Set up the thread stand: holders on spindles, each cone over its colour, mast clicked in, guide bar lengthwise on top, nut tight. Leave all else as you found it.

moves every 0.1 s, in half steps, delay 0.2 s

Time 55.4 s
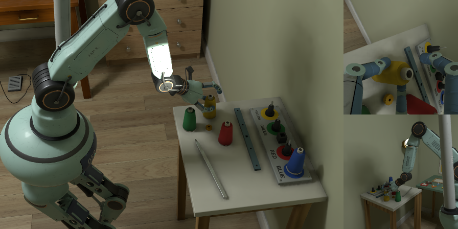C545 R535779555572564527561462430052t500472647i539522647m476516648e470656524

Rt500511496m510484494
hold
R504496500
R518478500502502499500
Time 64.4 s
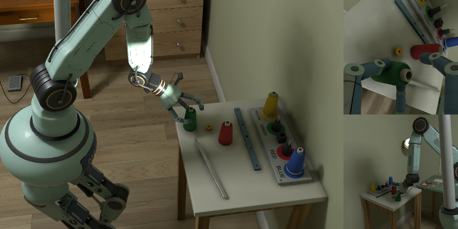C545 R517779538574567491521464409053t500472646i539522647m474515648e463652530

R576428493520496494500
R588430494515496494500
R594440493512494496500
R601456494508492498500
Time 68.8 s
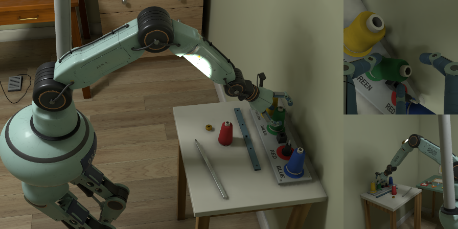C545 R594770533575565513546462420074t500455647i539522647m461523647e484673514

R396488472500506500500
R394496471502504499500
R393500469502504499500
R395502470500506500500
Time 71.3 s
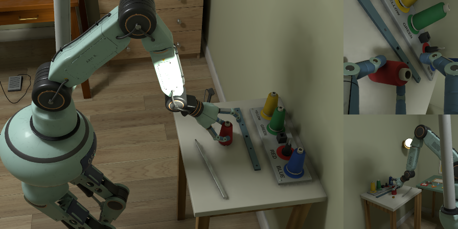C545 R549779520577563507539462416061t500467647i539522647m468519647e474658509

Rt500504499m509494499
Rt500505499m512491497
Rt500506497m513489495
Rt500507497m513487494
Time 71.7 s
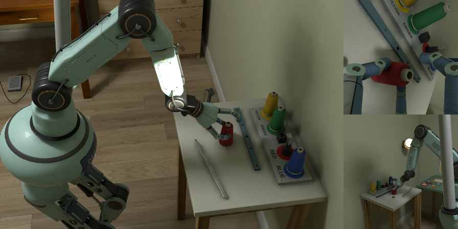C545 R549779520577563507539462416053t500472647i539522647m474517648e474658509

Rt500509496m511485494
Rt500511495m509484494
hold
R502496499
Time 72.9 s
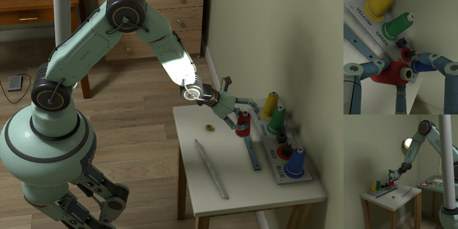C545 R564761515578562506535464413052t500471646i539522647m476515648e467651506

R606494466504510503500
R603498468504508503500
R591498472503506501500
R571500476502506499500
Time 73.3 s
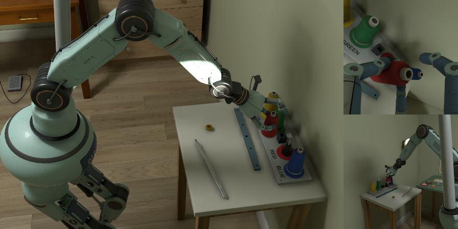C545 R586756508577563502530467410052t500471646i539522647m476515648e474658504

R538500486
R512502496
R500500500
hold
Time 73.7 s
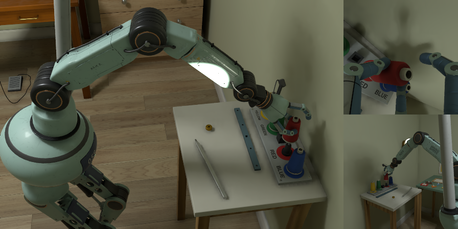C545 R602755503577564500527469409052t500471646i539522647m476515648e481667503

R500502500
R500516500496496500500
R500530500494494501500
R500542500
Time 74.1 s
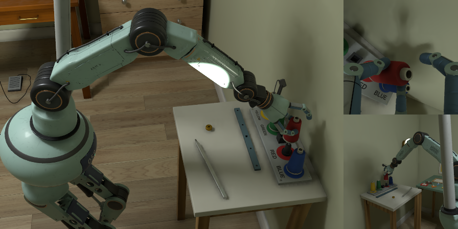C545 R602755503577564500526468409052t500471646i539522647m476515648e481668503

R500546500
R500548500498500501500
R500542500
R500536500
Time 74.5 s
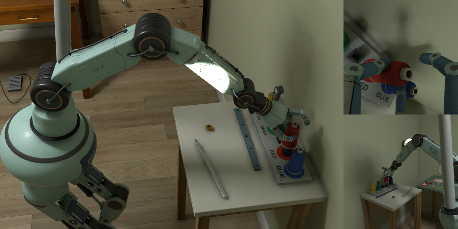C545 R602764503577564501529466411052t500471646i539522647m476515648e484672503

R500526500
R500514500
R500504500
hold
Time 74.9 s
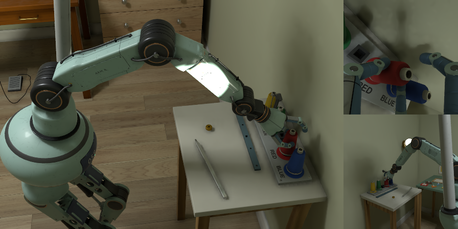C545 R602772503577564500529465411052t500471646i539522647m476515648e487677503

hold
Rt500489500m490506500
Rt500482500m489506500
Rt500482500m489507500
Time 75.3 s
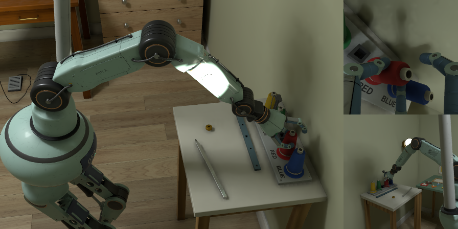C545 R602772503577564500529465411052t500471646i539522647m476515648e487677503

Rt500486500m489507500
Rt500497500m493504499
Rt500502500m496502499
Rt500504500m499500499
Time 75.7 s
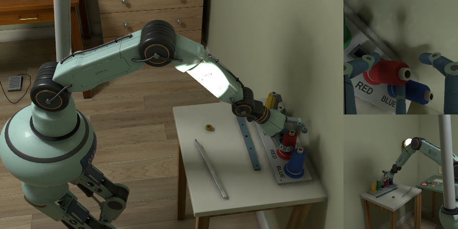C545 R602772503577564500529465411075t500451646i539522647m463522648e487677503

hold
hold
hold
R472482495489490506500t500512500i490494500m510494500
R442464488479482511500
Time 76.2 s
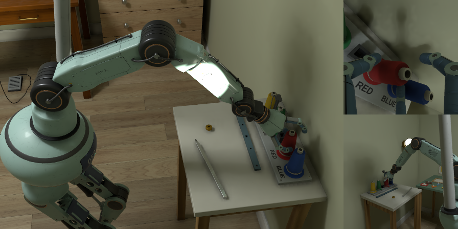C545 R602772503577564500529465411075t500454646i539522647m461523647e487677503

R416460484472476515500t500512500i489494500m510494500
R401470480467470520500t500511500i489494500m511494500
R396484479468468524500t500503499i495497498m505497498
R391494479468468526500t500512496i484491493m516491494
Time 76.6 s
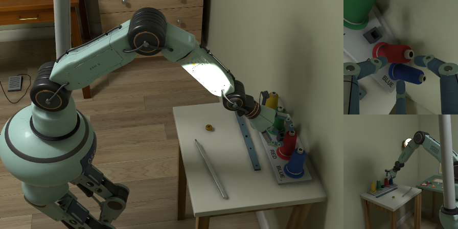C545 R588766501571570500544455423051t500467646i529517647m471517647e481667502

R391500479471468527500t500502500i496498499m504498499
R393500478475468525500t500511497i486492495m513492495
R391500479476466527500t500498502i505503503m496502503
R389500480477464526500t500504499i495497499m505497499
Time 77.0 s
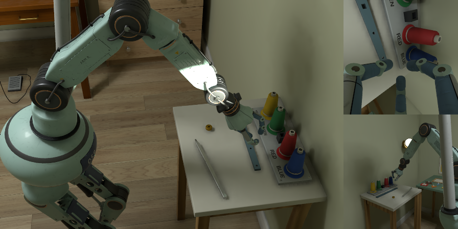C545 R565765496558581497568449447028t500476645i518510644m482511644e469654500

R391500479479464525500t500496503i508504504m493504504
R393502478482464526500
R393510478483464527500
R393520478484462529500
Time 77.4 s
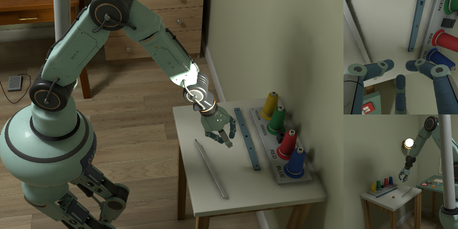C545 R541765492544590497587456475027t500477646i518510645m482510645e459645499

R396534479487462530500i501501500
R403544479492462532500
R410552480496462534500
R414558483497464533500
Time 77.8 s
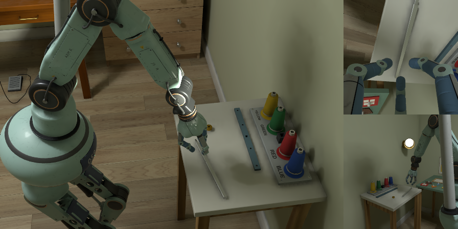C545 R518771488526596497596474505034t500475647i522512647m478512647e452641498

R424552486500470530500
R442540488502478524500
R468522492500488513500
R490508498
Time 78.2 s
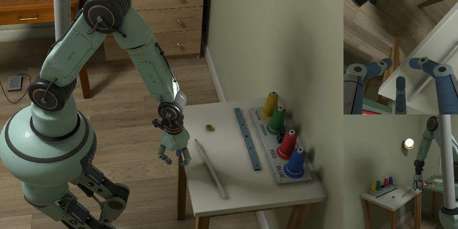C545 R500782484505600500596496529034t500475647i522513647m478512647e456644494

hold
hold
hold
B508503500
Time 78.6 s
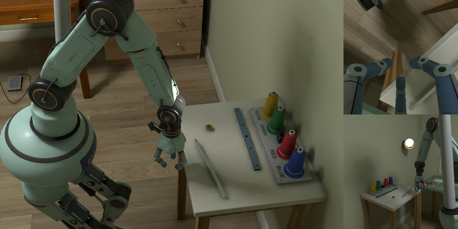C545 R498784484501600500595499533034t500475647i522513647m478512647e458645493

B522508500
B537513500
B548516500
B551517500
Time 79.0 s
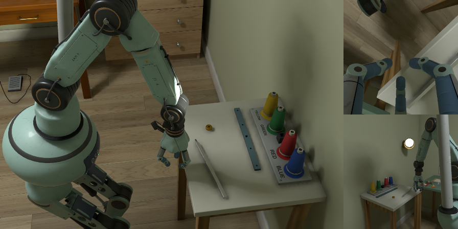C545 R503784485502600500595499533034t500475647i522513647m478512647e462645494

B549517500
B541514501
B530510501
B514505500
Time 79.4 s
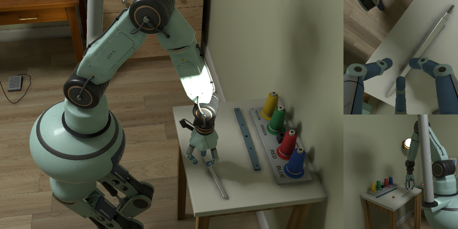C545 R526784487501600500595499533034t500475647i522513647m478512647e484645497

hold
hold
hold
hold
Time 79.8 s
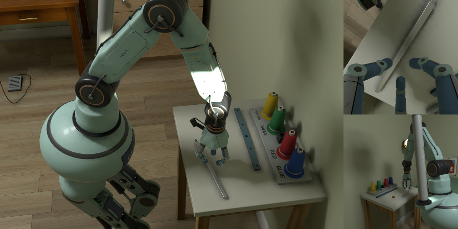C545 R532784488501600500595499533034t500475647i522513647m478512647e493645498

hold
hold
R500518500
R503538501
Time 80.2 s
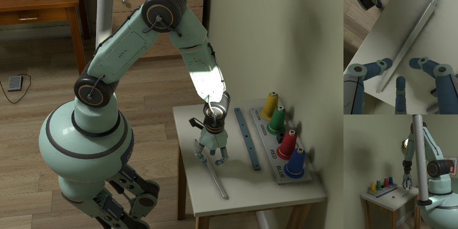C545 R532784488501600500595499533034t500475647i522513647m478512647e492645498

R504544503
R502542504
R501534502
R500528500
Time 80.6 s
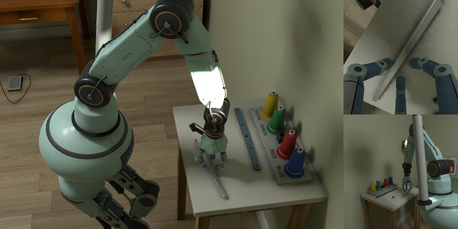C545 R532791489501600500595499533034t500475647i522513647m478512647e497649497

R500516500
R500510500t500499500
hold
hold
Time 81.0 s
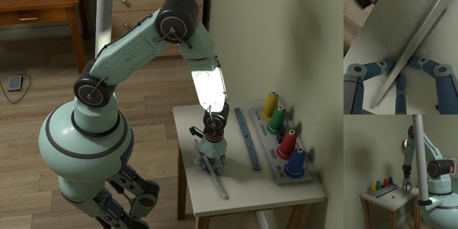C545 R532795489501600500595499533034t500475646i522513646m478513646e501653496

Rt500511500i491494500m510494500
hold
Rt500506500i495497500m505497500
Rt500509496i488493494m513493494
Rt500517490i478487485m522487485
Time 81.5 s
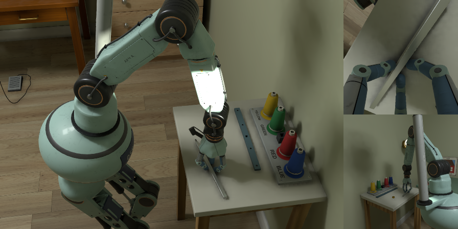C545 R532795489501600500595499533020t500482647i516509646m485509647e501652496

Rt500524485i472484478m528483477
Ri480485484m519485484
Rt500523487i483485486m517484486
Ri480485484m516484487
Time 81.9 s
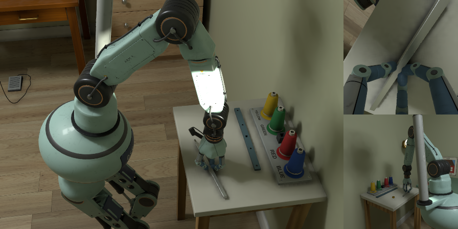C545 R532796489500600500595500533007t500484645i506507642m495507642e501653496

Ri480485483m515483486
hold
hold
hold
